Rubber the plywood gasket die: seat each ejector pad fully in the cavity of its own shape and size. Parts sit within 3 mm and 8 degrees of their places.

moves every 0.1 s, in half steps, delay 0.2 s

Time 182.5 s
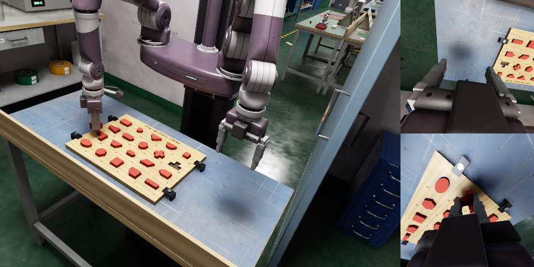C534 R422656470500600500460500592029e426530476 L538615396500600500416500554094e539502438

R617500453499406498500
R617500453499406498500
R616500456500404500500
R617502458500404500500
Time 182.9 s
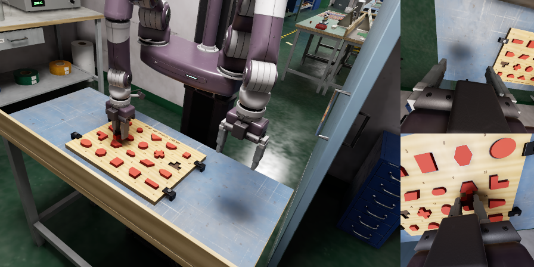C534 R448657460500600500411500545029e449530467 L538615396500600500416500554094e539501437

R618504460499404498500
R619502457501406497500
R618502455501408497500
R602504460502414503500
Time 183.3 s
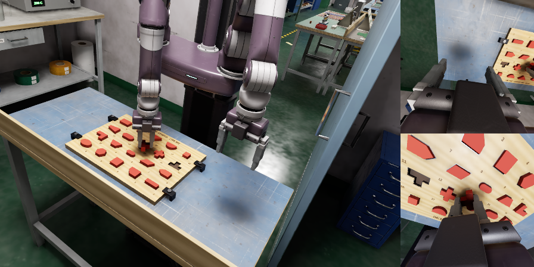C534 R473657450499600500403499477029e471531465 L538615396500600500416500554094e539501437

R580508467503426508500
R554510476504446510500
R531510485502468511500
R513506494500486507500
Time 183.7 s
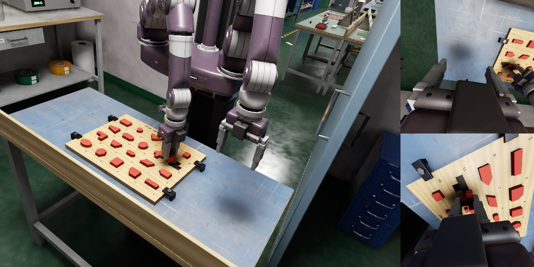C534 R494658442495600501434498425029e487537467 L538615396500600500416500554094e539501437

hold
hold
hold
hold
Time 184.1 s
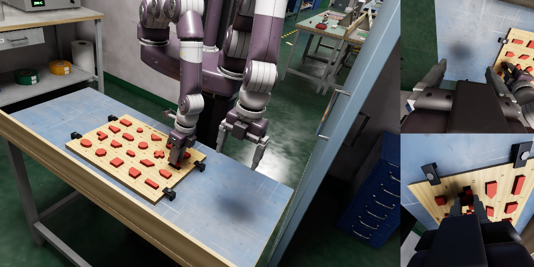C534 R498660440490599501446496416029e491540468 L538615396500600500416500554094e539501437

hold
R499498506
hold
hold
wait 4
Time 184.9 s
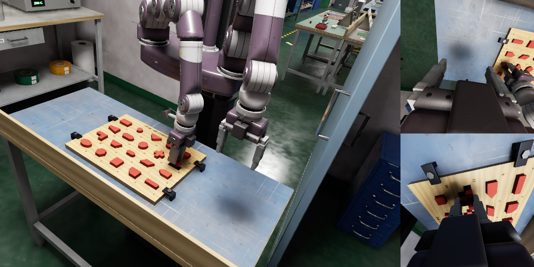C534 R498660440490599501446496416029e491540468 L538615396500600500416500554094e539501437

R504508502
R507516503
R505516504
R502510503
R503504501
R504502500
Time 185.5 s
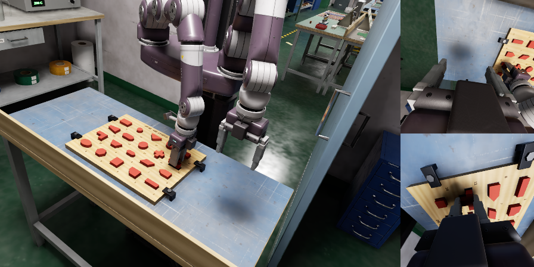C534 R499662440490599501446496416029e492542467 L538615396500600500416500554094e539501437

R503504501
R501506502500500496500
R499510503499500487500
R498512504497500480500
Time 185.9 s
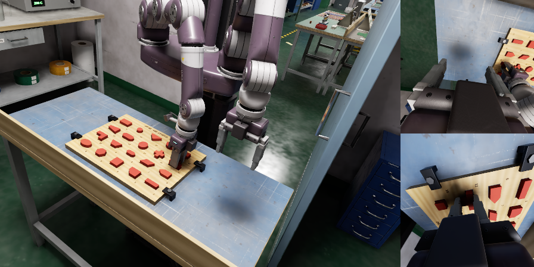C534 R500663440490599502446496416029e493544467 L538615396500600500416500554094e539501437

R497506502496500486500
hold
R498502501
hold
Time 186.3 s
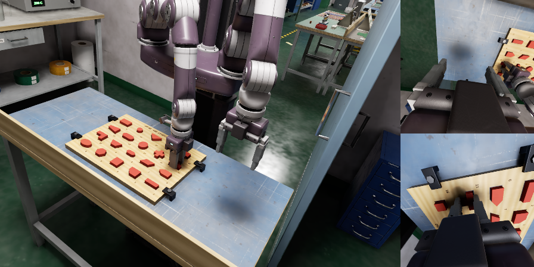C534 R499665440500600500446500416030e489543466 L538615396500600500416500554094e539501437

R498502501502500499512
R498500501
R499494503
R499476503
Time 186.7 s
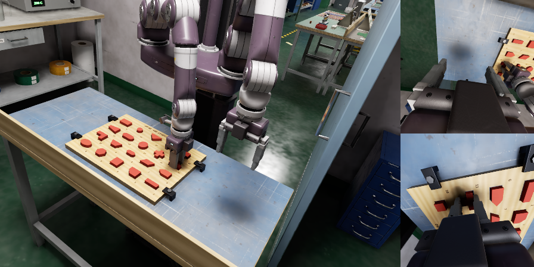C534 R499665440500600500446500416040e489544466 L538615396500600500416500554094e539501437

R499462503
R493460504498502501500
R485464509500504500540
R473450514500506500540
